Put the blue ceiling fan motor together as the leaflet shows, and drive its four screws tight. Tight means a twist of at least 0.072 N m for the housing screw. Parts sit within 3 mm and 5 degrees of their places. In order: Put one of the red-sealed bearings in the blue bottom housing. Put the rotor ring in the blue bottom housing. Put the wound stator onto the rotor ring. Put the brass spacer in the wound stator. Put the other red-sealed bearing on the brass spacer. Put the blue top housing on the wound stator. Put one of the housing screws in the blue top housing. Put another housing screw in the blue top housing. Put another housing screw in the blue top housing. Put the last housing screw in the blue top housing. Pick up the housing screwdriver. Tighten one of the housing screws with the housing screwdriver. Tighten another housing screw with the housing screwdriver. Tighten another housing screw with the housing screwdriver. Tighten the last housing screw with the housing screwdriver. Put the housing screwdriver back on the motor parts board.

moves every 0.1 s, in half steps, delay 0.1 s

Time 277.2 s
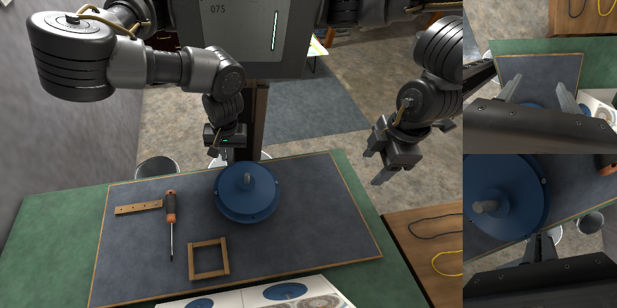C554 R494642348500600500400500500008e443545326 L581621323500600500490500401069e633534347

R538526517500476500500
R514522507500490500500
hold
hold
hold
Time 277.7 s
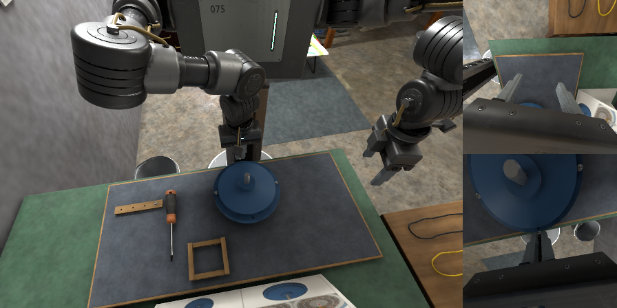C554 R501646352500600500401500484008e454549326 L580621323500600500490500401069e633534347

hold
R503512499
R504524500
R504528500
R502524501
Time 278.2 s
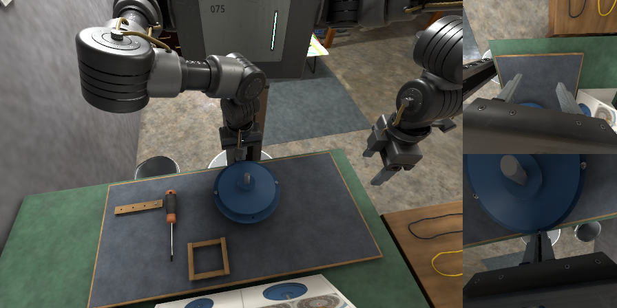C554 R502649352500600500401500484008e455551326 L580621323500600500490500401069e633534348

R500520500
R499516502
hold
hold
R500500500
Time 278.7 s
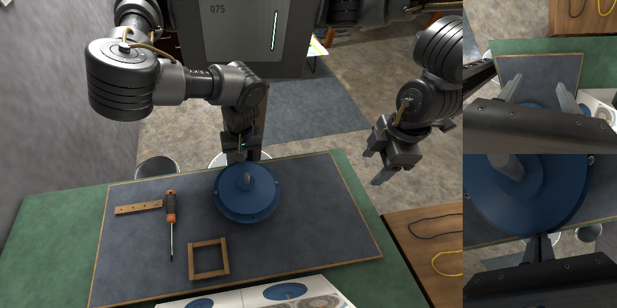C554 R502653352500600500401500484008e456555325 L581621323500600500490500401069e633534348

hold
hold
R500500500500500500514
R500500500500500500510
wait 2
R500488500
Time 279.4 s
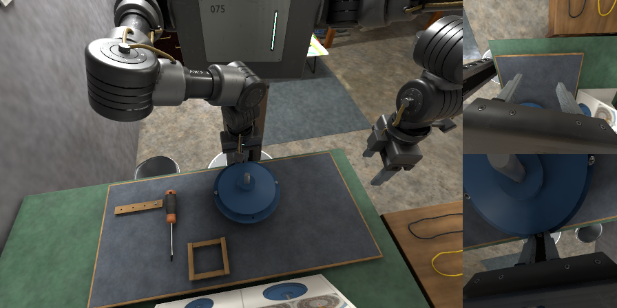C554 R502653352500600500401500484018e456555325 L581621323500600500490500401069e633534348

R500468500
R487452494
R465448485
R436462468500500500503e420460500
R409486454e393478500
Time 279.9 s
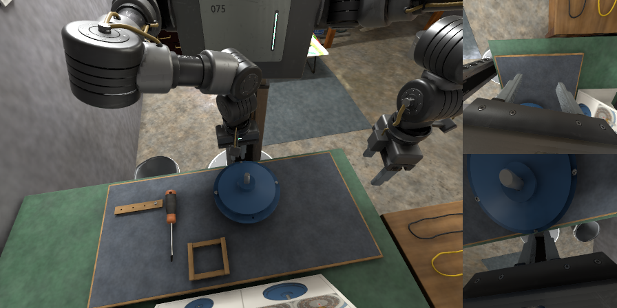C554 R499644350500600500401500484018e452548326 L581621323500600500490500401069e633534348

R391506445e376498502
R387514443e370508509
R386516442e368510517
R387516443e376510525
R387514443e381510532
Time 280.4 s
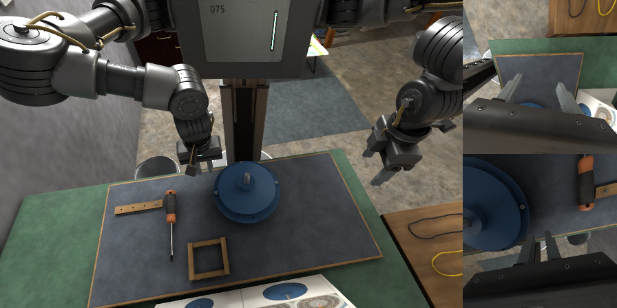C554 R473646337500600500401500484021e423547327 L580621323500600500490500401069e633534348

R387514443e387508537
R387516443e394510541
R389516444e407510543
R402514451e425512538
R421510460e447508529
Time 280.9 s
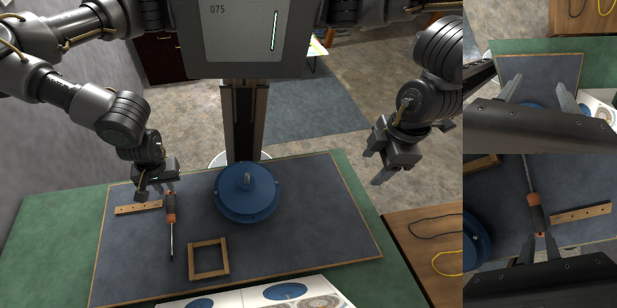C554 R446649323500600500401500484021e397550336 L580621323500600500490500401069e633534348

R450506475e468500520
hold
R495500497
hold
hold
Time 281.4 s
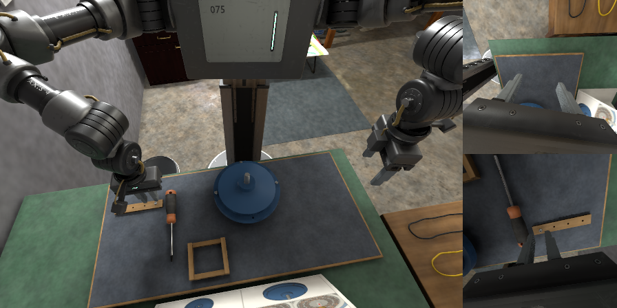C554 R437650319500600500401500484021e389550341 L580621323500600500490500401069e633534348

R500514500
R500530500
R500544500
R500548500
R500542500
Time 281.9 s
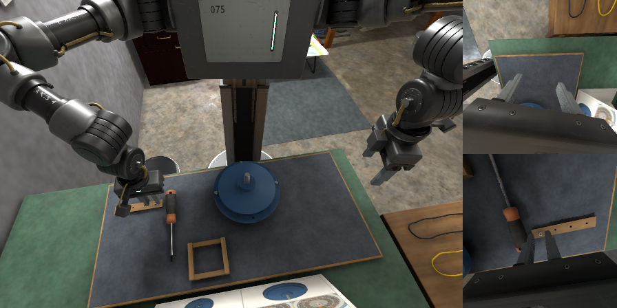C554 R437656319500600500401500484021e390554340 L580621323500600500490500401069e633534348

R499532502
hold
R500506500
hold
hold
R500500500500500500479
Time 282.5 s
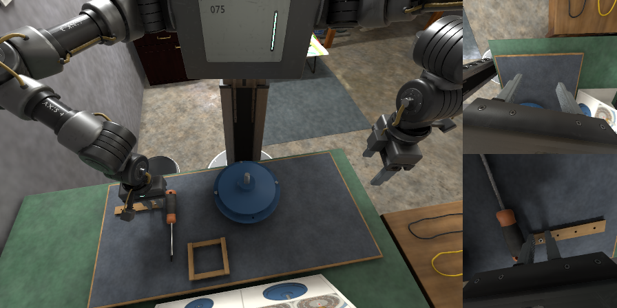C554 R437662319500600500401500484021e391559339 L580621323500600500490500401069e633534348

hold
hold
hold
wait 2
R499490502
R500478500
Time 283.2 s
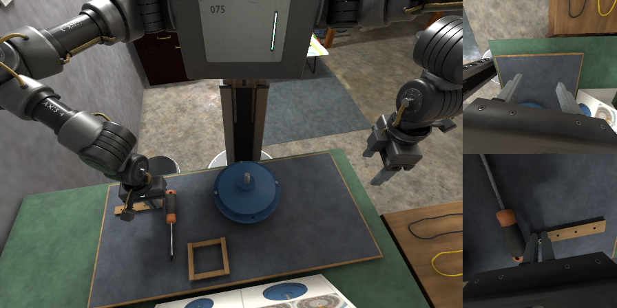C554 R437662319500600500401500484008e391559339 L580621323500600500490500401069e633534348

R500464500
R504452500
R521442497
R545438491
R575452484500500500500e562462471
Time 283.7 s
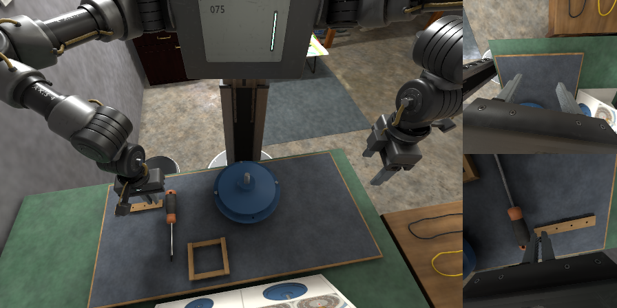C554 R440651318500600500401500484008e390553340 L580621323500600500490500401069e633534348

R598468478
R613482476
R615486477
R616486478
R615486477
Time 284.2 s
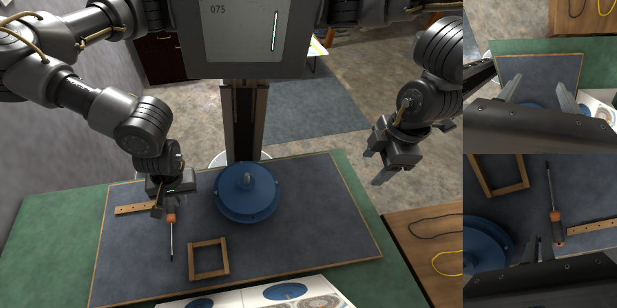C554 R464645313500600500401500484008e410548331 L581621323500600500490500401069e633534348

R615488477e606494477
R615490477e609496483
R615492477e606500489
R615496477e611508493
R610500477e610510499
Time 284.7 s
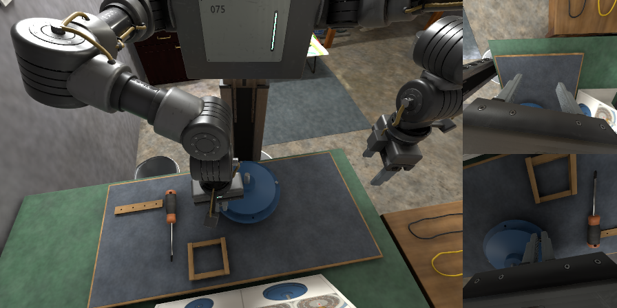C554 R491642308500600500401500484008e436547326 L581621323500600500490500401069e633534347

R598504480
R570516486
R540524491
R515522496
hold
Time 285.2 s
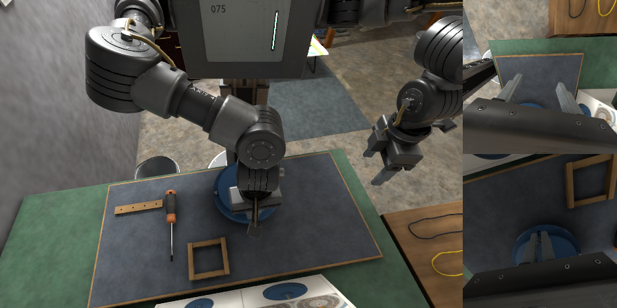C554 R509645304500600500401500484008e457551326 L581621323500600500490500401069e633534347

hold
hold
hold
R503512499
R504524497
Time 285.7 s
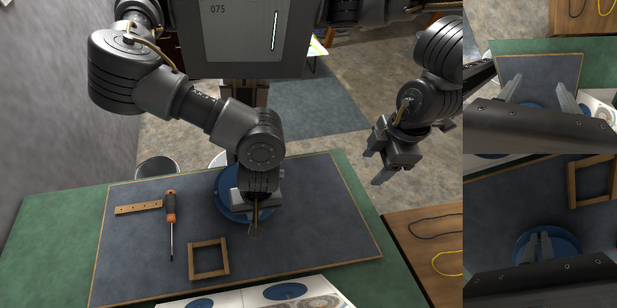C554 R509646304500600500401500484008e457552326 L581621323500600500490500401069e633534348

R503530499
R501524498
R500520500
R500514500
hold
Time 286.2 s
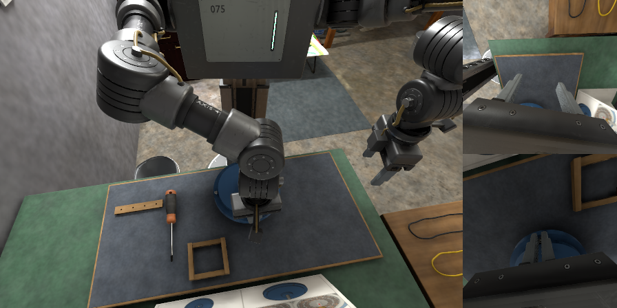C554 R510652303500600500401500484008e459556326 L581621323500600500490500401069e633534348

R500504500
R500502500
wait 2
R500498500500500500514
R500498500500500500510
hold
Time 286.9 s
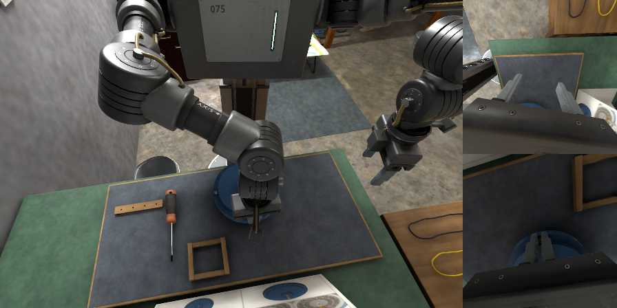C554 R510653304500600500401500484008e459557326 L580621323500600500490500401069e633534348

hold
R499490502
R497470501
R484452501500500500528
R458446503
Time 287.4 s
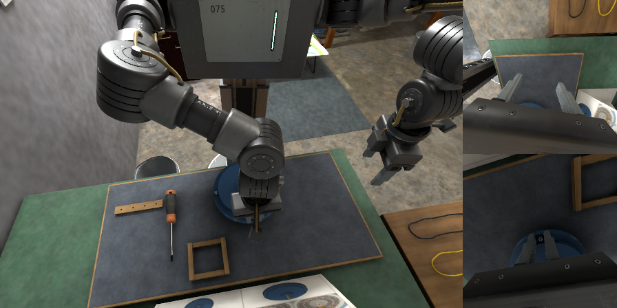C554 R510651304500600500401500484018e458555326 L581621323500600500490500401069e633534348

R427458508
R399478510500502500500
R383498510e386484501
R378506510e383490506
R377510512e386494512
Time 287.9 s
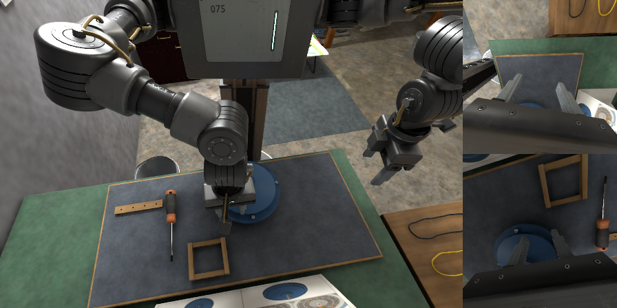C554 R492643305500600499401500485046e440548325 L580621323500600500490500401069e633534348

R379512513e388498518
R379512513e394500523
R382510512500502500500e396502528
R394510511e409502530
R418508508
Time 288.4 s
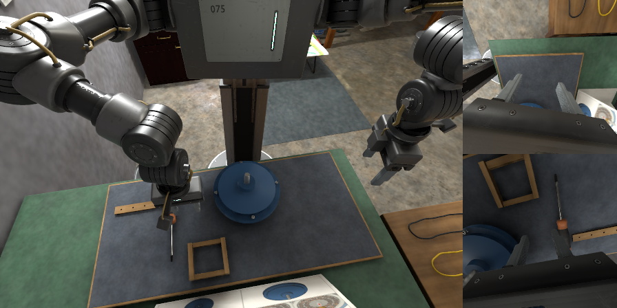C554 R463645308500600499401500485046e413548330 L581621323500600500490500401069e633534348

R448504505
R477502502
R495500502502500501500
hold
R500500500
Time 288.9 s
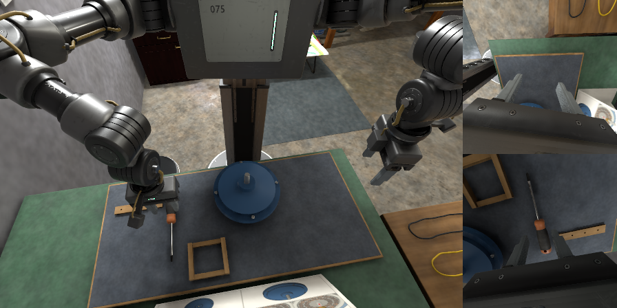C554 R451646309500600500401500486046e403548334 L580621323500600500490500401069e633534348

R498504499
R498520499
R499540497500498500500
R499564497
R498574499
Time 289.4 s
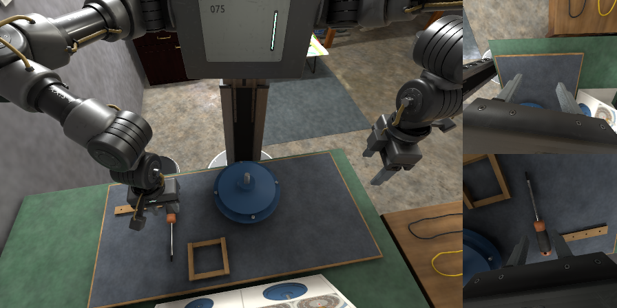C554 R451650309500600500401500486046e403551333 L580621323500600500490500401069e633534348

R500566500
R500546500
R500522500
hold
R499500502
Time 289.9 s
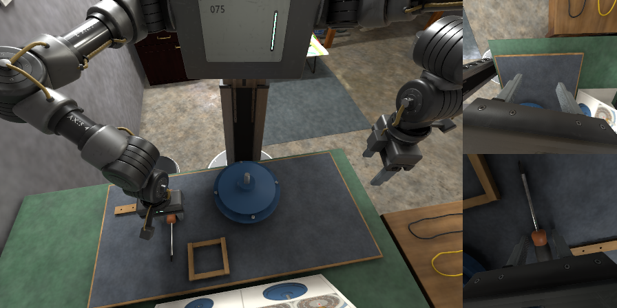C554 R451663309500600500401500485046e405560331 L580621323500600500490500401069e633534348

hold
hold
R500500500
R500500500500500500460
R500500500500500500460
R500500500500500500460
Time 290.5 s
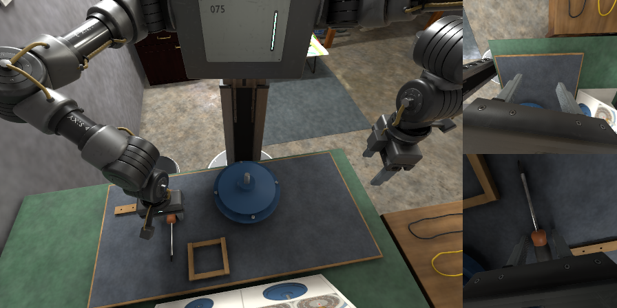C554 R451663309500600500401500485046e404560331 L580621323500600500490500401069e633534348

R500500500500500500460
hold
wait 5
R500480500
R500458500
R503432499e499446506
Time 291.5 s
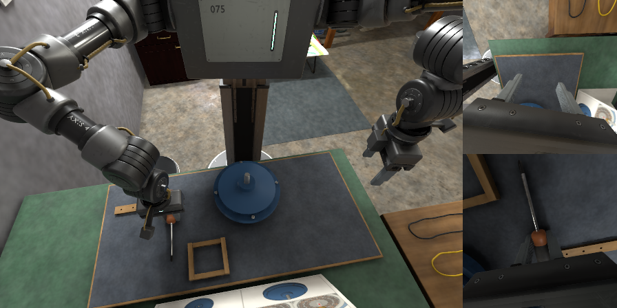C554 R451663309500600500401500485026e404560331 L580621323500600500490500401069e633534348

R506422501500502500500
R512432499498508495500
R519454498495520488500 L498498499500502500485
R532466494491534478500 L485490495500512500500e485482495
R545466491488546470500 L465476489500526500500e465460489
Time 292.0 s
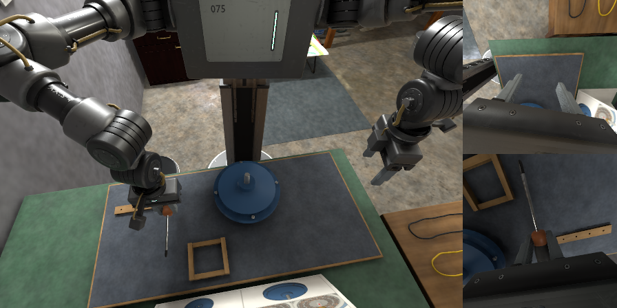C554 R453647309503600498400503491026e402549334 L581621323500600500490500401069e633534347

R552462490491554464500 L440460481500546500500e444448478
R556460490493556461500 L422446477500564500500e427446472
R556458490494554459500 L412438471500574500500
R557458489497554458500 L408436469500576500500
R557458489500552455500 L406436468500576500500
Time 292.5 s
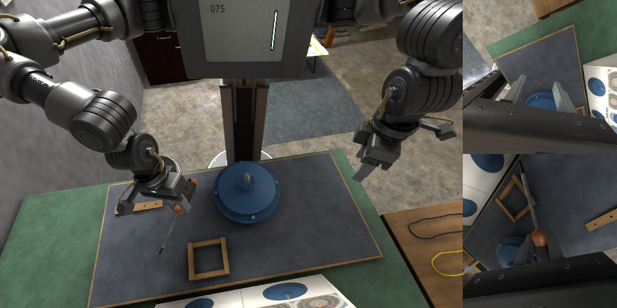C554 R465639306528595484410531531026e392552339 L567612318500600500452500412054e620523343

R557458489503550454500 L408436469500576500500
R556458490505548451500 L408436469500576500500e408450492
R556456490507546450500 L408436469499578502500
R554456491510544449500 L408438469499576502500
R555454492513542448500e483536512 L405436470499578502500
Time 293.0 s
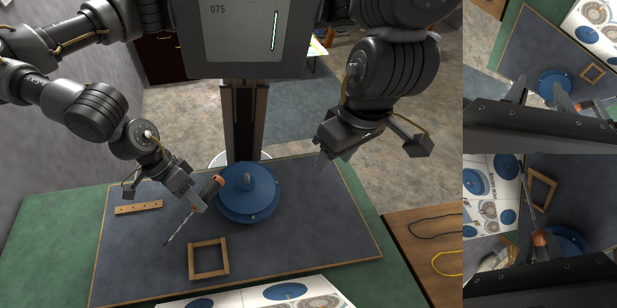C554 R479629304552580470448558563026e385559343 L544596311500600501409501459054e598511339

R555456492516540445500e487540512 L408436469500576500500
R555456492517538444500 L408436469498576499500
R554456491519534445500 L410438470500576500500
R551454492522530444500 L412440471499574502500
R553454493522528442500 L429452476499560502500
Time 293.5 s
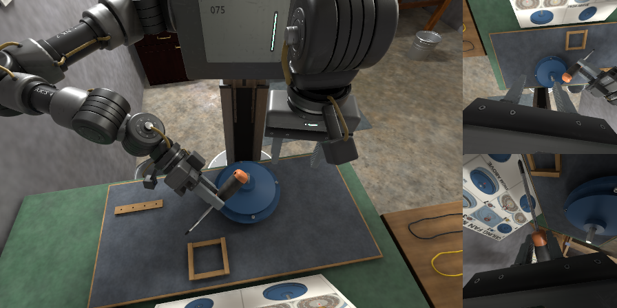C554 R492618301571557458500559581026e382570345 L522581303501600500402501521054e572502342

R553454493523526440500 L450466484497542501500
R555452494523522440500e513562502 L476482490500524500500
R555452494526518439500e520566501 L491492496
R553454493528514440500e527570500
R550456494527510442500e531574500
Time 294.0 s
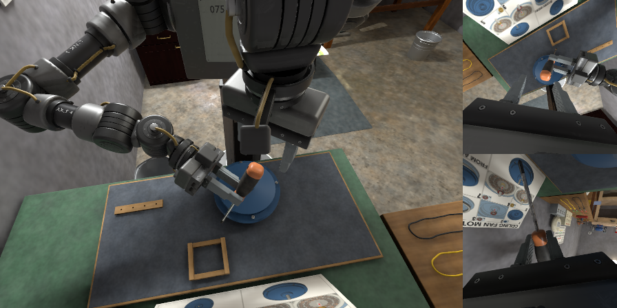C554 R504607300583529451540531586026e384584345 L511573300500600500414500552054e557499346

R538462495522508453500e529560501
R526474497515506465500e524546501
R514484498508504479500e513526500
hold
hold
